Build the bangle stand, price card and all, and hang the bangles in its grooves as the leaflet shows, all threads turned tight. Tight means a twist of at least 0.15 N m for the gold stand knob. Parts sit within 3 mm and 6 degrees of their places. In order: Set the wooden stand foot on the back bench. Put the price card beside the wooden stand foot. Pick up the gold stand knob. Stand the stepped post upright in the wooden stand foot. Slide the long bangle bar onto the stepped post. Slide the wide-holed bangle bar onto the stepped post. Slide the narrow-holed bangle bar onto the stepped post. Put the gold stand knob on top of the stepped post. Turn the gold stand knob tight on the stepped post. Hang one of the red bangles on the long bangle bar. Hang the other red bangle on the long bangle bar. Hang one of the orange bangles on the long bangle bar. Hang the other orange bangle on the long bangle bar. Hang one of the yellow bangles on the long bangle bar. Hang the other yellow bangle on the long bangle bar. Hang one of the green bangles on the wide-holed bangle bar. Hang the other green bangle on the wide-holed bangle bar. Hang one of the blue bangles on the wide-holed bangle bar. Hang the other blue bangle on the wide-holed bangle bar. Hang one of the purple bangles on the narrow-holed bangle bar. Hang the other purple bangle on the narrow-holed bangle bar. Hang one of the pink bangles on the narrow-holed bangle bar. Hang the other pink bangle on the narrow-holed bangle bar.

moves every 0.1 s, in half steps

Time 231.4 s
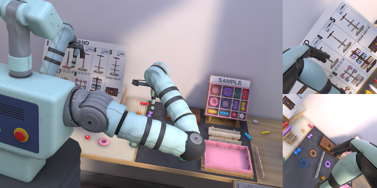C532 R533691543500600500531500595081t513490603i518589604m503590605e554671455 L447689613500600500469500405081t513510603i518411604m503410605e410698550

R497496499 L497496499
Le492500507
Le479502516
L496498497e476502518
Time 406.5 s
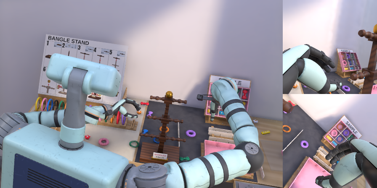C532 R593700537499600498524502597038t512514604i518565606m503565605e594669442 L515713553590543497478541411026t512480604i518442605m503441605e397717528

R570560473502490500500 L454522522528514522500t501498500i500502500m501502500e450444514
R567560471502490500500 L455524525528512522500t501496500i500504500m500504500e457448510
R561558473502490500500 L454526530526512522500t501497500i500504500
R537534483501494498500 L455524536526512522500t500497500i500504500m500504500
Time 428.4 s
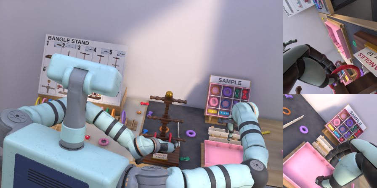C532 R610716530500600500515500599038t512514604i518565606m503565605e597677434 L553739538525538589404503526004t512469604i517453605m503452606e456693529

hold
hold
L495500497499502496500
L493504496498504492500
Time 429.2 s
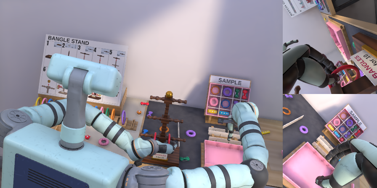C532 R610716530500600500515500599038t512514604i518565606m503565605e597677434 L553741538528537588404507528004t512469605i517452606m503453605e454696529

Lt500501500m500499500
Lt500502500i500498500m500498500
Lt500502500i500497500m500497500
Lt500503500i500497500m500496500
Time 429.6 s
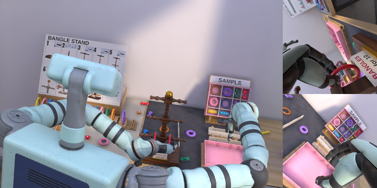C532 R610716530500600500515500599038t512514604i518565606m503565605e597677434 L553741538528537588404507528009t512471605i517450605m503450605e454696529

hold
Li500498500
hold
Lt500501500
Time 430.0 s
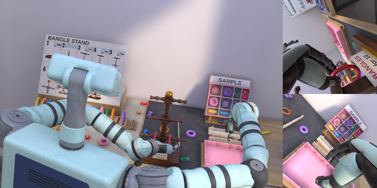C532 R610716530500600500515500599038t512514604i518565606m503565605e597677434 L553741538528537588404506528014t512474605i517447605m503447605e454696529

hold
hold
hold
L493486473
L484476452498502499500t500499500i500501500m501501500e495496505
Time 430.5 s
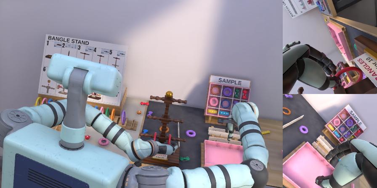C532 R610716530500600500515500599038t512514604i518565606m503565605e597677434 L552740536528537588404506528015t512474605i517447605m503447605e454696529

L451476475492510494500e454486530
L416480508489520490500e405478550
L397484527487524489500e378474550
L394488536487522489500e371474538
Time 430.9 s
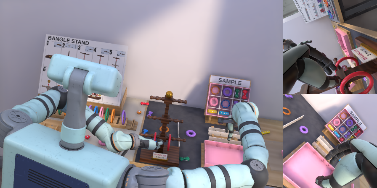C532 R610716531500600500515500599038t512514604i518565606m503565605e597677434 L535736536543542580410516540013t512473605i517448605m504448605e437692538

L396492540487518491500e376476524
L399494543488512495500e384476512
L402498547490504500500e395476501
L405500550493498504500e406474494
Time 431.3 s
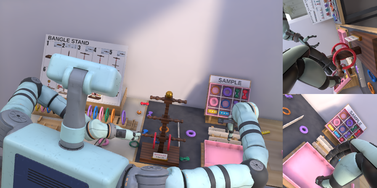C532 R610715530500600500515500599038t512514604i518565606m503565605e597677434 L514735546549547573413522545013t512473605i517448605m504448605e411686542

L406500552493496506500
L406502554494494508500
L408500553494494508500
L408500551493494506500
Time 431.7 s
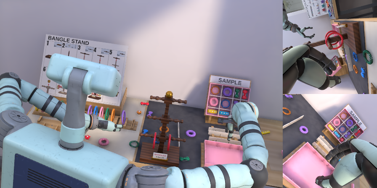C532 R610716530500600500515500599038t512514604i518565606m503565605e597677434 L494737558544553572410519540013t512473605i517448605m504448605e392680538

L408498551493494506500e433480471
L408500551493494506500e439480470
L409500551493494506500e442492467
L411500550494494508500
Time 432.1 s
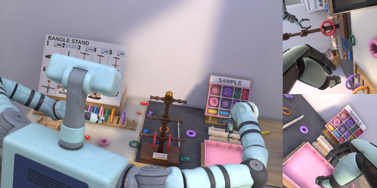C532 R610716530500600500515500599038t512514604i518565606m503565605e597677434 L473737569538559571408517535013t512473605i517448605m504448605e376677531

L409500551496494507500
L411500550495494505500
L409500551493494506500
L408500551493492506500
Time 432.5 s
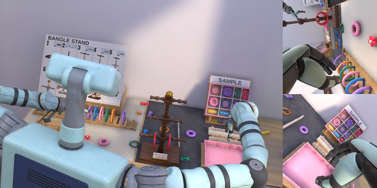C532 R609716530500600500515500599038t512514604i518565606m503565605e597677434 L453738581531565570406513530013t512473605i517448605m504448605e364682521

L408500551495492505500
L411500550495494505500
L412502552495494505500
L420506552495494505500
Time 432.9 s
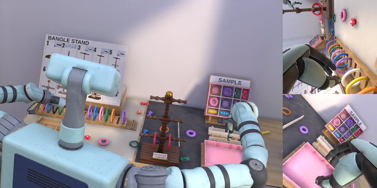C532 R609716530500600500515500599038t512514604i518565606m503565605e597677434 L433739593526569568404511526013t512473605i517448605m504448605e359686516

L452522547497496505500
L483534541499496502500
L497524523
L503506505
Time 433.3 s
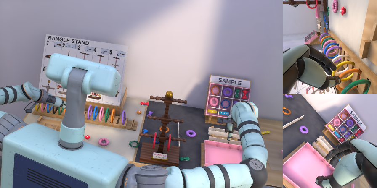C532 R609716531500600500515500599038t512514604i518565606m503565605e597677435 L429745601524570567403510524013t512473605i517448605m504448605e362692518

hold
hold
hold
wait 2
L501496498
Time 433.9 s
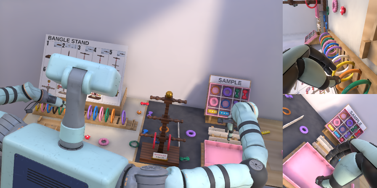C532 R609716531500600500515500599038t512514604i518565606m503565605e597677434 L430745601523570567403510523013t512473605i517448605m504448605e362692518

hold
hold
L508514515
L511528530
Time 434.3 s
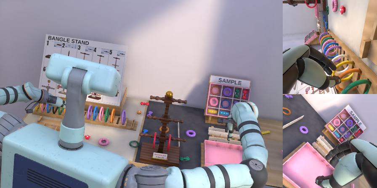C532 R609715530500600500515500599038t512514604i518565606m503565605e597677434 L430745601523570567403510523013t512473605i517448605m504448605e364694519

L510520522
L504506509
hold
hold
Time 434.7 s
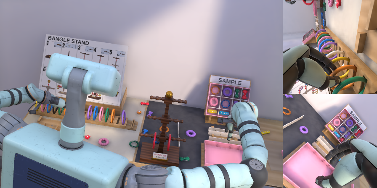C532 R609716531500600500515500599038t512514604i518565606m503565605e597677434 L432750606523570567403510524013t512473605i517448605m504448605e368697521

Lt500496500i500503500m500503500
L500498498t500494500i500505500m500505500
Li500506500m500505500
Lt500494500i500506500m500506500
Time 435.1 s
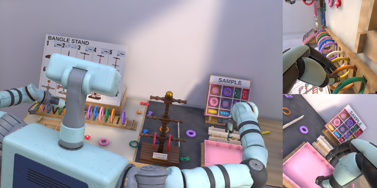C532 R609716531500600500515500599038t512514604i518565606m503565605e597677434 L432750605523570567403510523006t512470605i517452606m504452606e368697521

Lt501496499i500502499m500501499
Lt501492497i500504498m500502498
Lt501491496
Lt501490497i500506498m500504499
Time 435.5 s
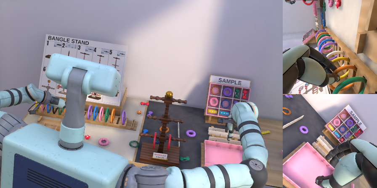C532 R609716530500600500515500599038t512514604i518565606m503565605e597677434 L432750605523570567403510523004t513469605i518452606m504452605e368697521

L500494498
L500486498
L500478498
L499468496
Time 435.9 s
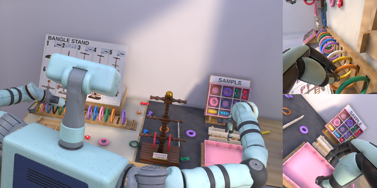C532 R609716530500600500515500599038t512514604i518565606m503565605e597677434 L432748605523570567403510523004t513469605i518453606m504453606e367696521

L500458490
L497454470
L494456450
L492458440
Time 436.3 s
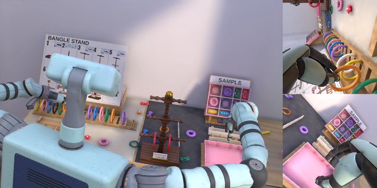C532 R609716531500600500515500599038t512514604i518565606m503565605e597677434 L431739600523570568403509523003t513469605i518453606m504453606e361687518

L492462440
L495478462500502500500
L499492488
hold
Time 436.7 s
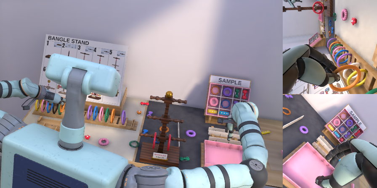C532 R609715530500600500515500599038t512514604i518565606m503565605e597677435 L430734592523570568403509524003t513469605i518453606m504453606e357681514

L500498498
L504496493
L537496475501500498500
L570498456503500497500
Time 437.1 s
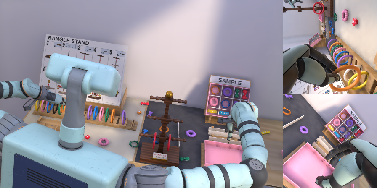C532 R609715530500600500515500599038t512514604i518565606m503565605e597677434 L433735590524570568403510524003t513469605i518453606m504453606e357680514

L580498450
L577498452504502499500
L568496457503502497500
L555496462501502496500
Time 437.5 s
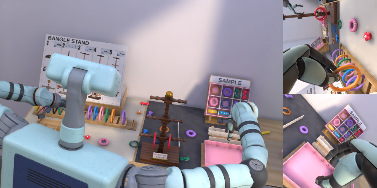C532 R610716530500600500515500599038t512514604i518565606m503565605e597677435 L450735580525567570404511524003t513469605i518453606m504453606e363672520

L544496469501502498500
L540498472502500500500
L551498465502500500500
L571500454502502500500
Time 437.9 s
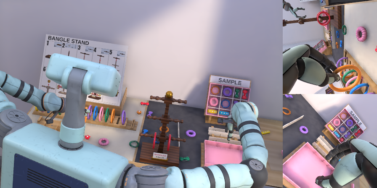C532 R609716530500600500515500599038t512514604i518565606m503565605e597677434 L460735573527565571404512525003t513469605i518453606m504453606e372663527

L582500449504500499500
L586498446504500499500e581490544
L585498444503502497500e586494541
L588498446503500497500
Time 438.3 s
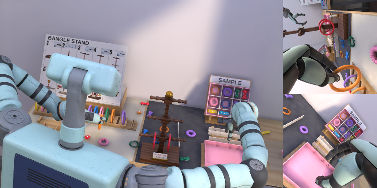C532 R610716530500600500515500599038t512514604i518565606m503565605e597677434 L479735562528563572404513526003t513469605i518453606m504453606e389661536

L588498448504500499500t500491497m500505497
L589498450
L591498449502500500500e604510520
L589498450504500499500e604514512
